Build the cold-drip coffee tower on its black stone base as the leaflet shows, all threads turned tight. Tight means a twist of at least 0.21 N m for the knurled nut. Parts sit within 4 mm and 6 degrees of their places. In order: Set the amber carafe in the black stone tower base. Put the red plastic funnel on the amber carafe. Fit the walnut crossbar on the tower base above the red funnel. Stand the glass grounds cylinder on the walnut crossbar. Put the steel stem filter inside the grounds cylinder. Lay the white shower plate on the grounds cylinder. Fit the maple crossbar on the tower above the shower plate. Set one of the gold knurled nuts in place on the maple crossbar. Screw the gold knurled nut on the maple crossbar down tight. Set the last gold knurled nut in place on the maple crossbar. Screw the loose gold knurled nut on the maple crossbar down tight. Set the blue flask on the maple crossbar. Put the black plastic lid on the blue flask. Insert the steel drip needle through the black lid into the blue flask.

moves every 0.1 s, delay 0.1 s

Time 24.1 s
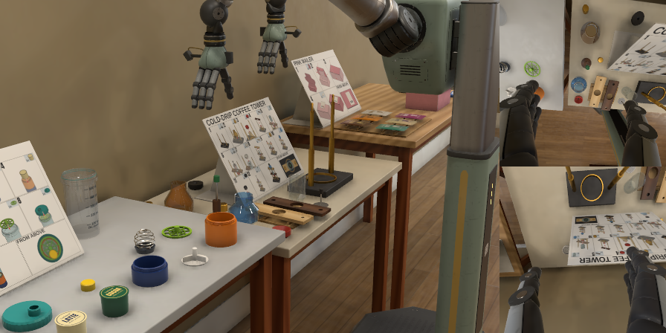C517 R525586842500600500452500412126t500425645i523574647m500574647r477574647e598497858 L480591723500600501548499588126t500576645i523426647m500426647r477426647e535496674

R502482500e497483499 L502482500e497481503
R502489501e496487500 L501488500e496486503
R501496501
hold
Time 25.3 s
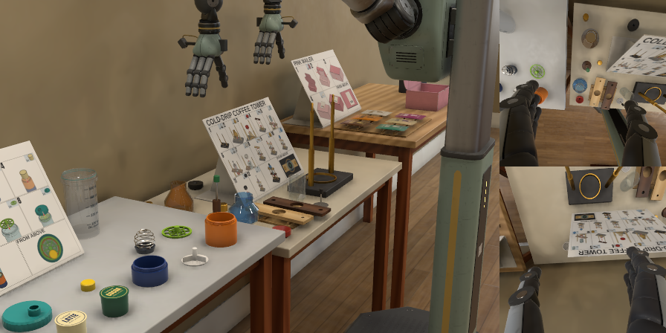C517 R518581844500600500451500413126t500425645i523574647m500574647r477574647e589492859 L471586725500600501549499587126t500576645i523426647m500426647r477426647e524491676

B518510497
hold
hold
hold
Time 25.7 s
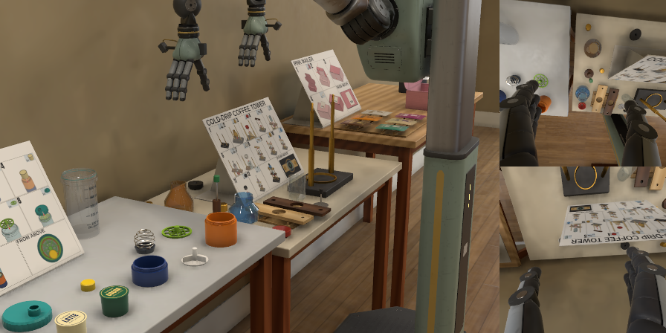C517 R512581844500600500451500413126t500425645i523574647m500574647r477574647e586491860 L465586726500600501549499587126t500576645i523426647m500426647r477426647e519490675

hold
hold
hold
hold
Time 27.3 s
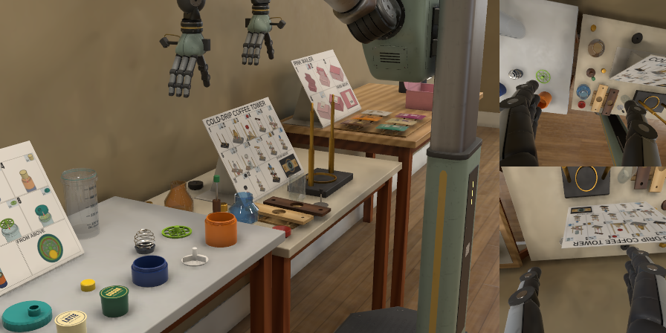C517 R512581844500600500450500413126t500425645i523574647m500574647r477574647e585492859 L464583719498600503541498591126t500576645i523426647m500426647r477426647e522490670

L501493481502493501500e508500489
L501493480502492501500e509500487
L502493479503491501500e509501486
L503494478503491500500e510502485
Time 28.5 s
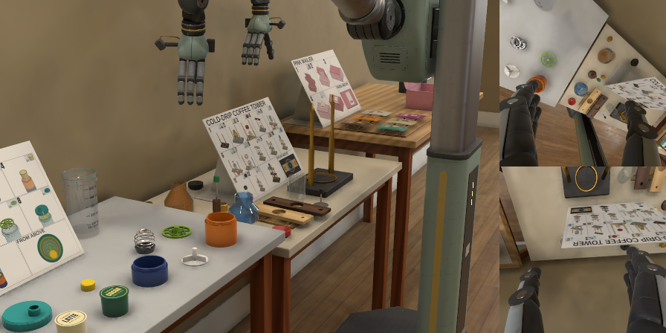C517 R512581844500600500450500413126t500425645i523574647m500574647r477574647e585492859 L468581692495598521500479598126t500576645i523426647m500426647r477426647e540499645

L511510493508491497500e508520484
L511511496508492496500
L511512501509493496500
L511514506509494495500e503526488
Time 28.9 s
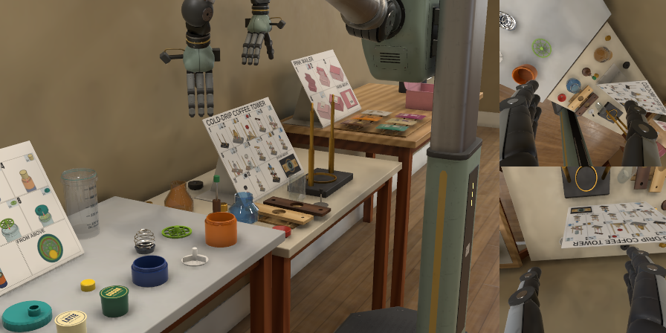C517 R512581844500600500450500413126t500425645i523574647m500574647r477574647e585492859 L472586690497594534486466593126t500576645i523426647m500426647r477426647e544509638

L511514511509494495500e499528491
L511514515509495495500e499528492
L511513519509497494500e495529495
L510513524509498494500e491529499
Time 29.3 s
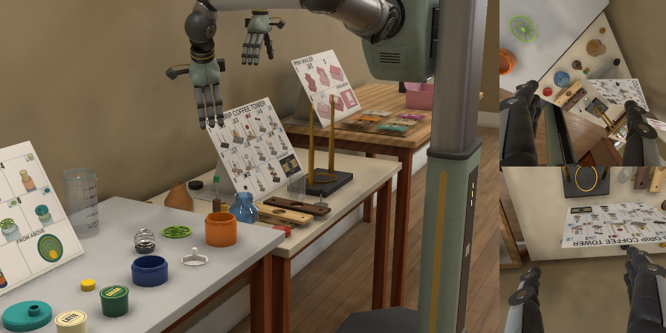C517 R512581844500600500450500413126t500425645i523574647m500574647r477574647e585492859 L476593696502588547476455586126t500576645i523426647m500426647r477426647e544520634

L509511528508499494500e489530500
L510509532508501494500e487528502
L509506533508502495500e486525505
L509504535507502495500e484524508
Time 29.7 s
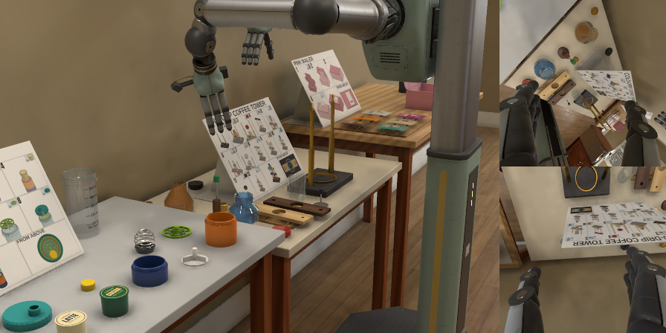C517 R512581844500600500450500413126t500425645i523574647m500574647r477574647e585492859 L479597710510581557472447580126t500576645i523426647m500426647r477426647e540531635

L509502537505503495500
L510502537504505496500
Re498501499 L510501537503507498500e478514515
L510501535502509499500e477509516
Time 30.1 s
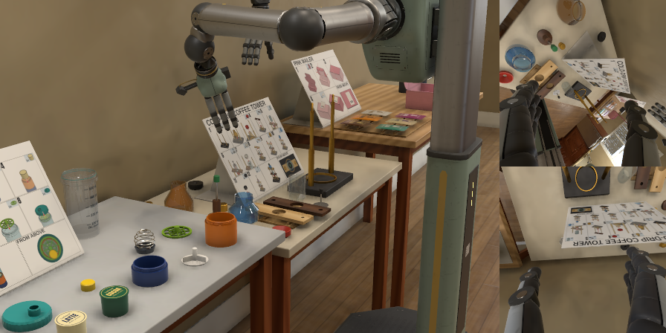C517 R512581844500600500450500413126t500425645i523574647m500574647r477574647e585492859 L483599725519577561474444578126t500576645i523426647m500426647r477426647e532539640

L510499536501511501500e476506520
L510499533499511502500e476504521
L510498529498511503500e478499521
L509497526497511504500e478496521
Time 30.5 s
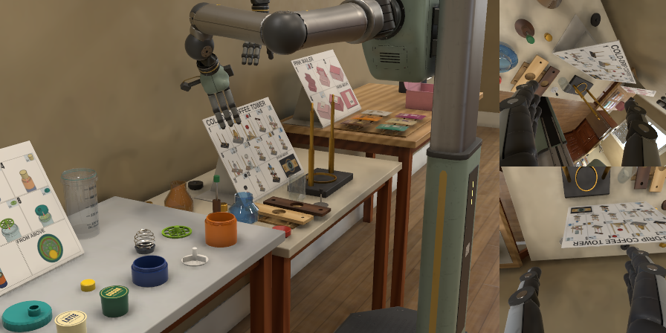C517 R512581844500600500450500413126t500425645i523574647m500574647r477574647e585491859 L487599740527578557488444582126t500576645i523426647m500426647r477426647e522540648

L508496522496510504500e480492521
L506495520495510504500e480488523
L505494517495510505500e482485522
L504493513494509506500e485484521
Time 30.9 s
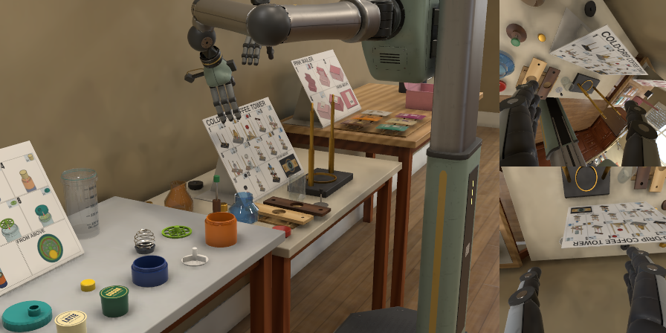C517 R512581844500600500450500413126t500425645i523574647m500574647r477574647e585492859 L489597749530583547505450586126t500576645i523426647m500426647r477426647e515535657

L503494510494508507500e488482520
L502494507493509507500e488481520
L500493504492509507500e490477519
L497493501492508508500e493476517
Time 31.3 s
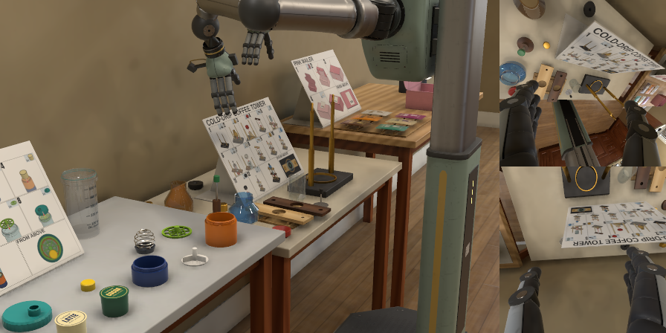C517 R512581844500600500450500413126t500425645i523574647m500574647r477574647e585492859 L489595751527590534522460589126t500576645i523426647m500426647r477426647e510526665

L496493499493508509500e495478516
L496492497492508508500e495480516
L495492495492507508500e497479515
L494492494493506508500e499478514
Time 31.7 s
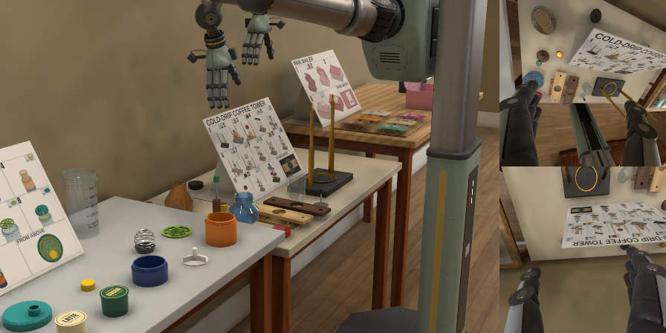C517 R512581844500600500450500413126t500425645i523574647m500574647r477574647e585492859 L486592750518596521536474590126t500576645i523426647m500426647r477426647e509517670

L493491493493505507500e500479512
L493491492493504507500e501480512
L494491492493504507500e501483511
L495491492494504506500e501486510
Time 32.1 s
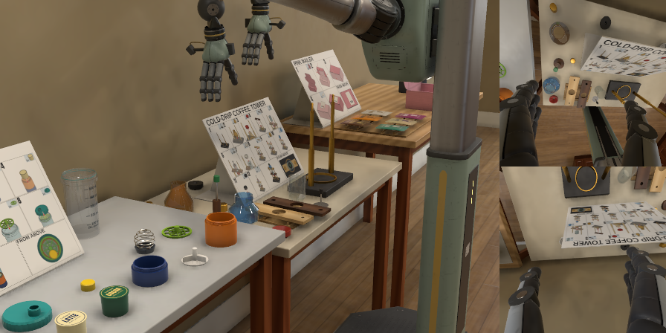C517 R512581844500600500450500413126t500425645i523574647m500574647r477574647e585492859 L483589746509599510545487589126t500576645i523426647m500426647r477426647e510509674

L495491493495503505500e502486509
L495492493495502504500e502487508
L496493494496501504500e502489506
L497494496497501503500e501491506
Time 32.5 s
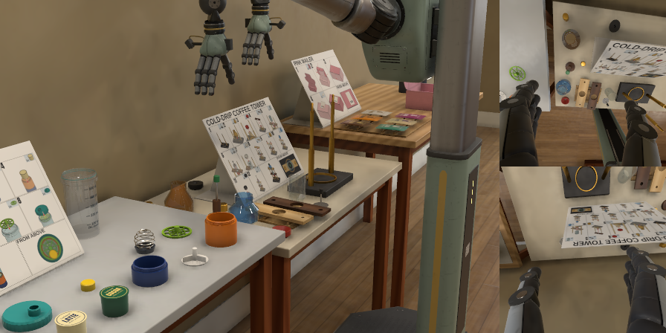C517 R512581844500600500450500413126t500425645i523574647m500574647r477574647e585492859 L480586743503600503548496588126t500576645i523426647m500426647r477426647e511503676

L499495497498501502500e501493506
L500496498498501502500
hold
L501498500
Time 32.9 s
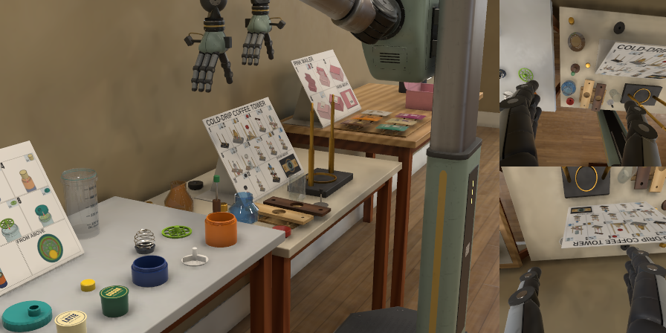C517 R512581844500600500450500413126t500425645i523574647m500574647r477574647e585492859 L479585742500600500549500587126t500576645i523426647m500426647r477426647e512501677

hold
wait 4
L503498501
hold
hold
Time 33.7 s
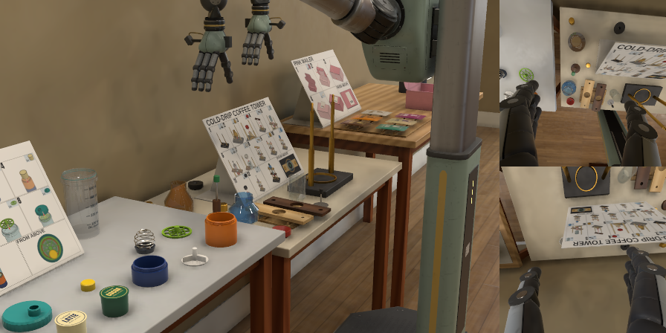C517 R512581844500600500450500413126t500425645i523574647m500574647r477574647e585492859 L479584742500600500549500587126t500576645i523426647m500426647r477426647e512501677

hold
R504489503t500502500i500498500m500498500r500498500 L500489500500499500500t500497500i500503500m500503500r500503500e502491505
R508479507t500506500i500494500m500494500r500494500 L497482501500497500500t500494500i500506500m500506500r500506500e505483508
R518480517t500509500i500491500m500491500r500491500 L491494503500492500500t500491500i500509500m500509500r500509500e501488513
R529489529t500510500i500490500m500490500r500490500 L484514504500488500500t500490500i500510500m500510500r500510500e493501516
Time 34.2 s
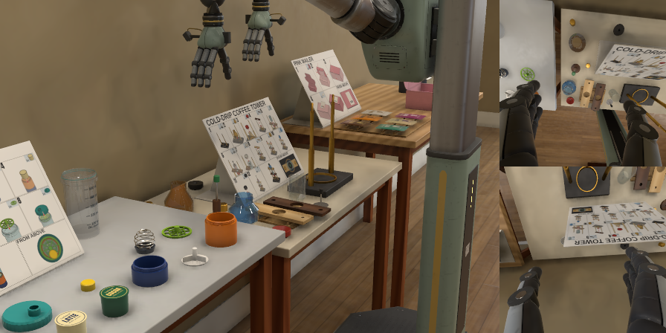C517 R514575846500600500451500413123t500428645i523569647m500569647r477569647e590488861 L477580742500600500546500589123t500572645i523431647m500431647r477431647e513496679

R536499539t500510500i500490500m500490500r500490500 L476533506500484501500t500490500i500510500m500510500r500510500e486513519
R540507543t500508500i500489500m500489500r500489500 L472546507500481501500t500492500i500511500m500511500r500511500
R541512544t500507499i500489499m500489499r500489499 L471553506500481501500t500493500i500511500m500511500r500511500
R540514542t500506499i500496499m500496499r500496499e535507526 L473554505500482501500t500494500i500511500m500511500r500511500
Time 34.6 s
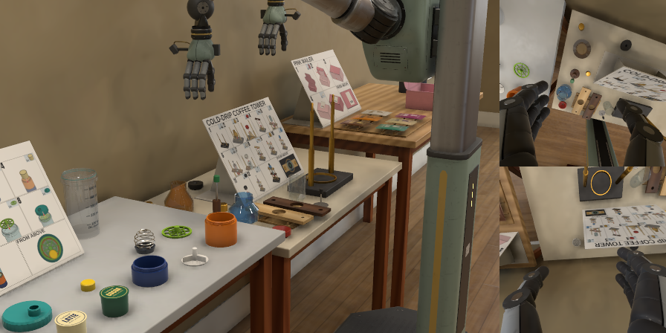C517 R530576863500600500450500413100t500439646i523557647m500557647r477557647e606489874 L466596745501600500522500597100t500561646i523443647m500443647r477443647e506505687

R541517540t500506500i500496500m500496500r500496500e534508523 L475556504500482501500t500494500i500504500m500504500r500504500e481539521
R541518539t500500501i500498500m500498500r500498500e533511522 L477556504500483501500t500493500i500504500m500504500r500504500e482545520
R540521540t500511501i500490500m500490500r500490500e531515520 L480558503500486501500t500496500i500500499m500500499r500500499e485546520
R538524539t500500499i500499500m500499500r500499500e528517517 L482558504501488501500t500494500i500506500m500506500r500506500e489546520
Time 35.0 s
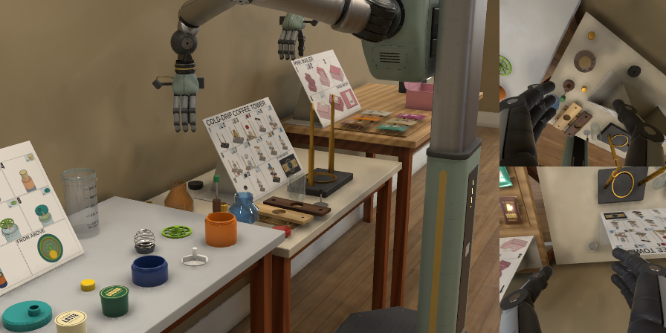C517 R547584882500600500451500413091t500443646i523551647m500551647r477551647e622494885 L455621747501600499496501600086t500555646i523451647m500451647r477451647e499522696

R535529535t500503499e525524518 L486559503501490501500t500501499i500501500m500501500r500501500
R529532529500500500500e520528518 L490556502500492501500t500498499
R519530519e510524513 L495544501t500496500i500501500m500501500r500501500
R509522508e500517507 L499529500t500497500i500499500m500499500r500499500
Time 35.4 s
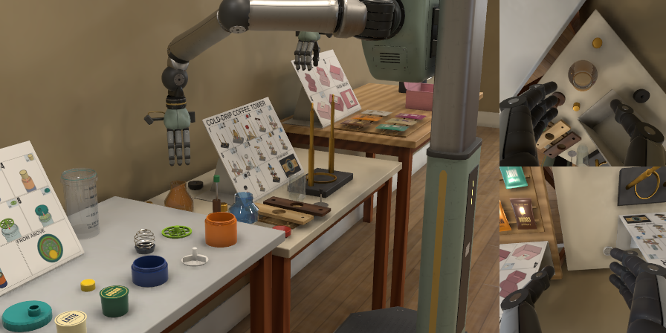C517 R561597896500600499450499413086t500447645i523550647m500550647r477550647e633504892 L449647748501600499483501598082t500552645i523453647m500453647r477453647e497538705

R504511501e497511504 L500514498501499501500
R501502498e496503501 L501504498
hold
hold
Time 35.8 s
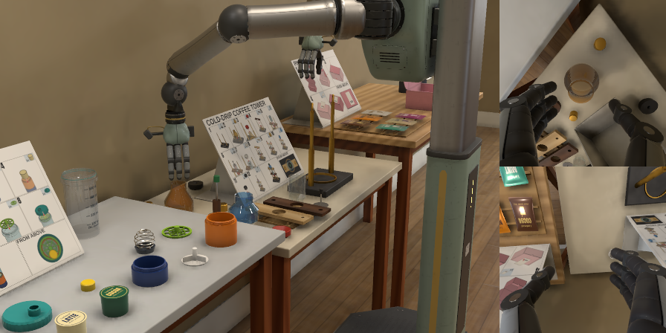C517 R562602897500600500450500413086t500447645i523551647m500551647r477551647e633507893 L448652748501600500482500598080t500550645i523452647m500452647r477452647e497540705

hold
hold
hold
hold
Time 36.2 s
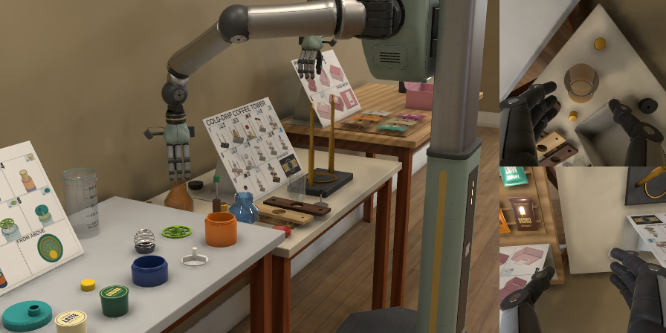C517 R562602897500600500450500413086t500447645i523551647m500551647r477551647e633507893 L448652748500600500482500598080t500550645i523452647m500452647r477452647e497541705

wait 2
R501498499 L500499498
hold
R501499498
hold
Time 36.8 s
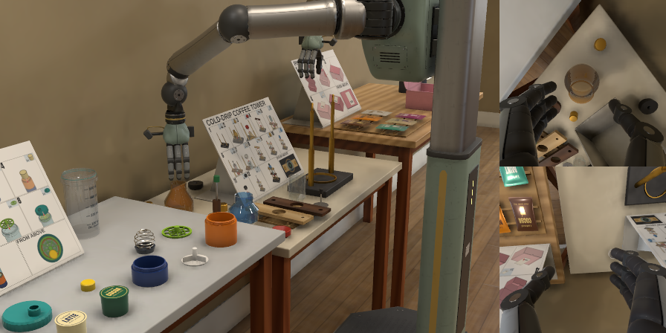C517 R562602897500600500450500413086t500447645i523551647m500551647r477551647e633507893 L448652748500600500482500598080t500550645i523452647m500452647r477452647e497540705

hold
L501508498500500501500t500498500i500502500m500502500r500502500
L501518497t500495500i500505500m500505500r500505500
L501523498t500492500i500508500m500508500r500508500
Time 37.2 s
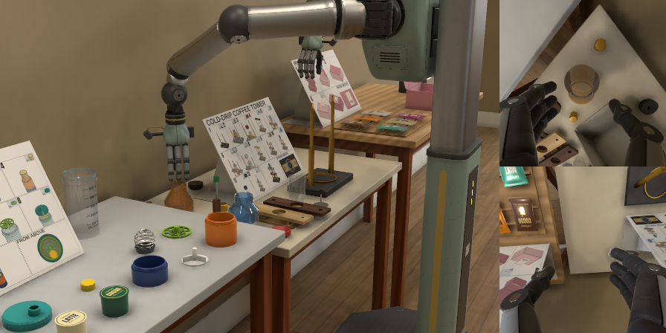C517 R562602897500600500450500413086t500447645i523551647m500551647r477551647e633507893 L448655747500600500482500598079t500550645i523453647m500453647r477453647e497543706

L501522500t500489500i500511500m500511500r500511500
L501513500t500491500i500512500m500512500r500512500
L501503499t500492500i500512500m500512500r500512500
Lt500492500i500512500m500512500r500512500
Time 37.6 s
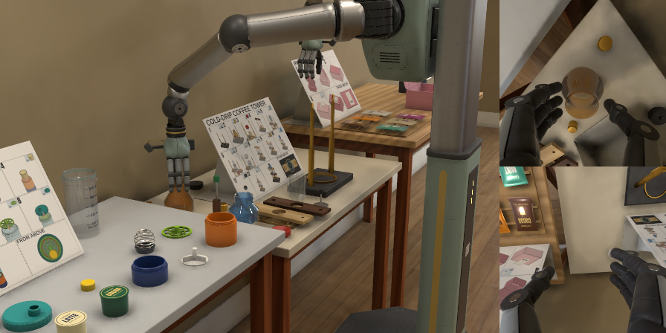C517 R562602897500600500450500413086t500447645i523551647m500551647r477551647e633507893 L448663747500600500481500598058t500540645i523465647m500465647r477465647e497547708

Lt500490500i500512500m500512500r500512500
Lt500488500i500505500m500498500r500505500
R501499500 Lt500500499i500505500r500505500
Lt500494498i500501499m500506498r500501499
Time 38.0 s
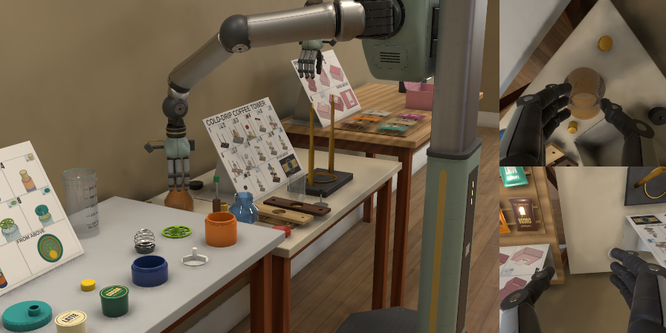C517 R562602897500600500450500413086t500447645i523551647m500551647r477551647e633507893 L448662747500600500482500598046t500533646i523476647m500469647r477476647e497547708

Lt500491497i500505498m500515497r500505498
Lt500484496i500507498m500517497r500507498
Lm500515497
Lt500483496i500506499m500516497r500506499
hold
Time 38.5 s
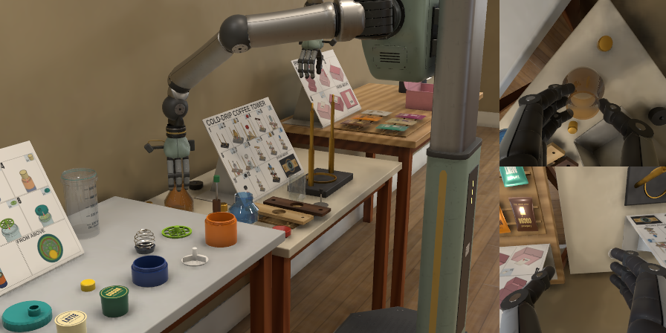C517 R562602897500600500450500413086t500447645i523551647m500551647r477551647e633507893 L448663747500600500482500598043t500532645i523480646m500470647r477479646e497547708

L501497499m500517496
L501485499
L501469499
L501452499
L502441500
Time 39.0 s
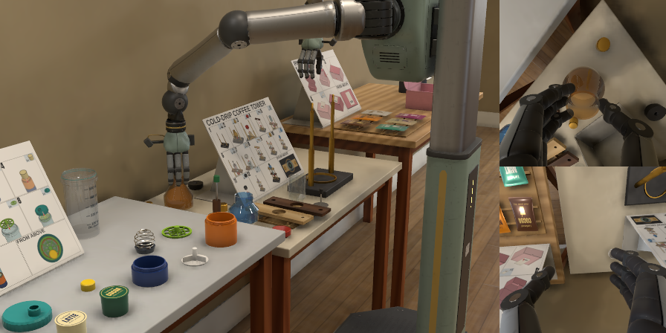C517 R562602897500600500450500413086t500447645i523551647m500551647r477551647e633507893 L448654747500600500482500598043t500531645i523480646m500470647r477480646e497539703

L501435500
L501435499
L503436500
L505436502
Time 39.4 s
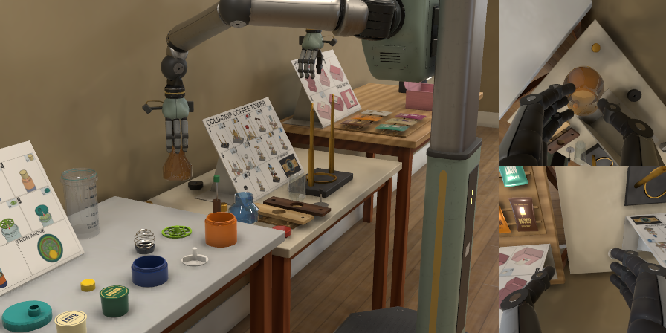C517 R562602897500600500450500413086t500447645i523551647m500551647r477551647e633507893 L448626747499600500482499598043t500531645i523480646m500470647r477480646e499524697

L513438506
L522441510499499500500e509464501
L532448516499498500500e512459504
L540455521500497500500e514459506
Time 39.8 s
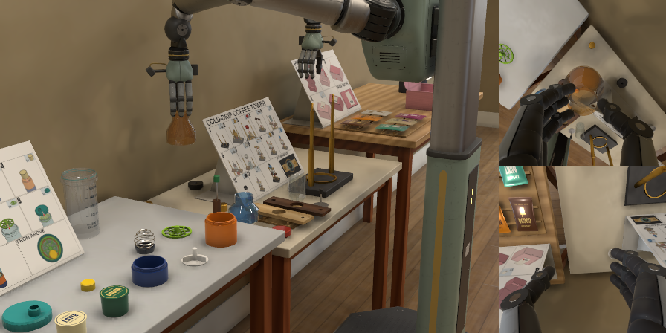C517 R562602897500600500450500413086t500447645i523551647m500551647r477551647e633507893 L455600750499600500481500598043t500531645i523480646m500470647r477480646e503508695

L546464523500497499500e513467506
L550470525500498499500e512471509
L552476527500498499500e511475511
L553480528500497500500e508481514
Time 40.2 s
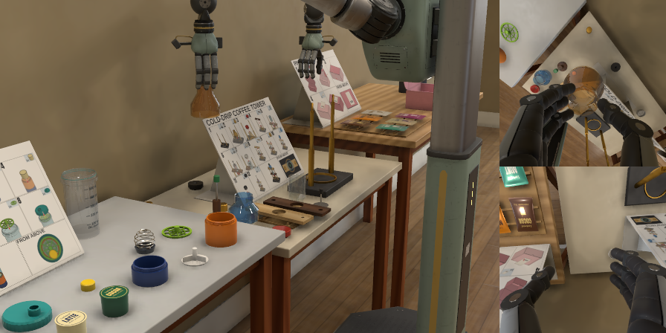C517 R562602897500600500450500413086t500447645i523551647m500551647r477551647e633507893 L475585761499600500477500597043t500531645i523480646m500470647r477480646e509495696

L555484529500497500500e510480517
L555487528500497499500e510480521
L556490528500497499500e507486523
L556491529500497499500e505491526
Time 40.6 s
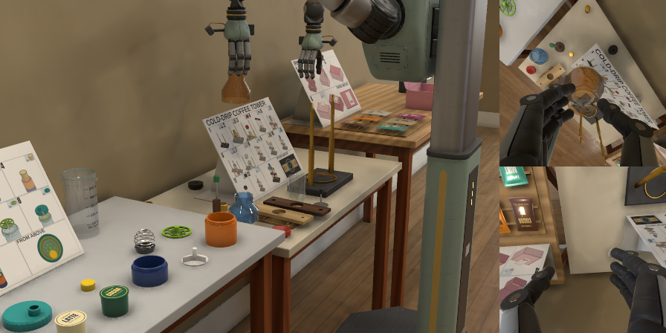C517 R562602897500600500450500413086t500447645i523551647m500551647r477551647e633507893 L499578774499600499473500596043t500531645i523480646m500470647r477480646e513487704

L556493529500497499500e505493529
L556495530e506493533
L556497529501498499500e507494535
L557498529501497499500
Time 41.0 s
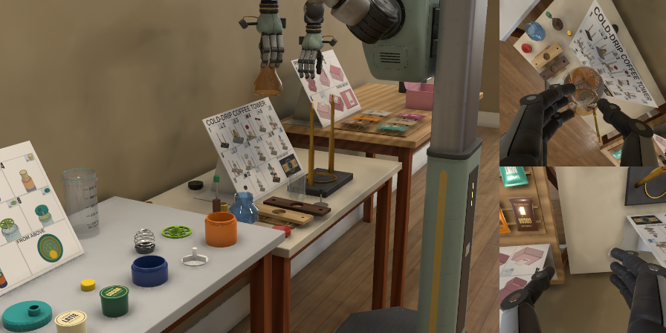C517 R562602897500600500450500413086t500447645i523551647m500551647r477551647e633507893 L524576787499600499469501595043t500531645i523480646m500470647r477480646e517483718

L556500529500497500500
L556504529500497500500
L554512528501497499500
L550520526501497499500e514509547
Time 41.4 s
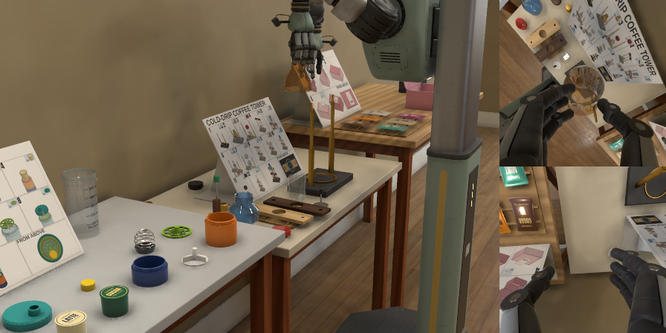C517 R562602897500600500450500413086t500447645i523551647m500551647r477551647e633507893 L549577800499600498465501594043t500531645i523480646m500470647r477480646e522483737

L537530518
L523540511
L510551504e492535529
L502559499
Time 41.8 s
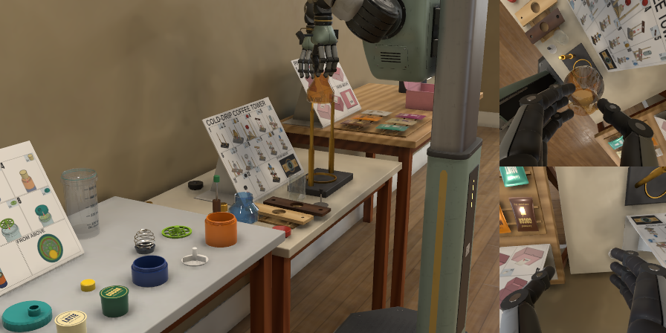C517 R562602898500600500450500413086t500447645i523551647m500551647r477551647e633507893 L564593808500600498462502593043t500531645i523480646m500470647r477480646e524493754

L499562497
L500562498
L501562498
L500561498
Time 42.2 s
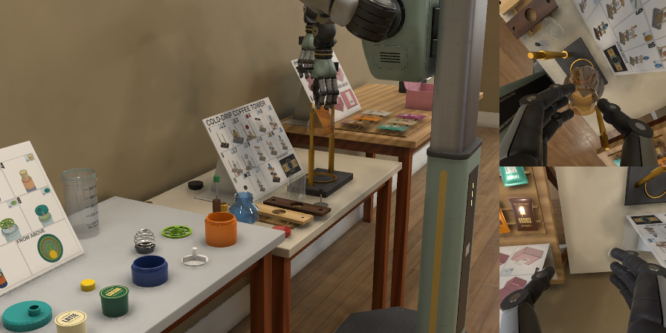C517 R562602897500600500450500413086t500447645i523551647m500551647r477551647e633507893 L564621808500600498462502593043t500531645i523480646m500470647r477480646e521512764

L500559498e502541517
L499556498
L500543498e499538507
L501529498e498534502
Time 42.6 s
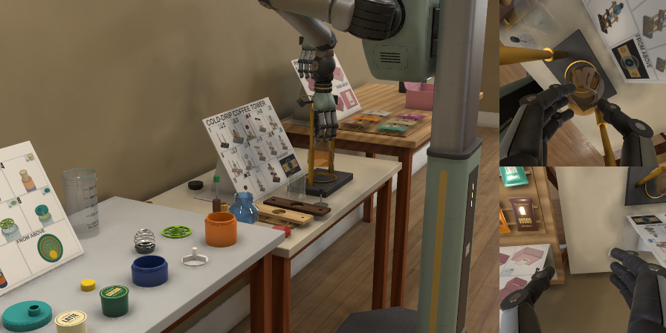C517 R562602898500600500450500413086t500447645i523551647m500551647r477551647e633506893 L564647808500600498462502592043t500531645i523480646m500470647r477480646e521530770

L500514498e498521499
hold
hold
hold
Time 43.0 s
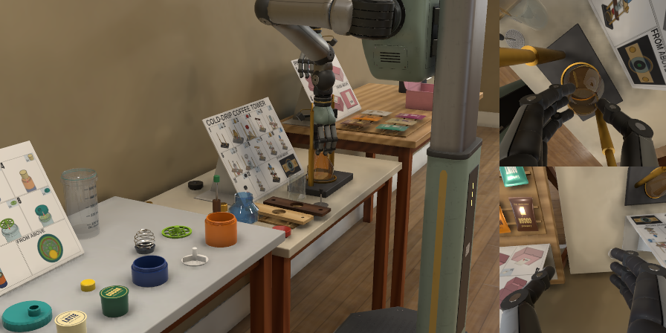C517 R562602897500600500450500413086t500447645i523551647m500551647r477551647e633506893 L563652808500600499462501592043t500531645i523480646m500470647r477480646e520535769

hold
hold
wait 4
L501498497
L502498495
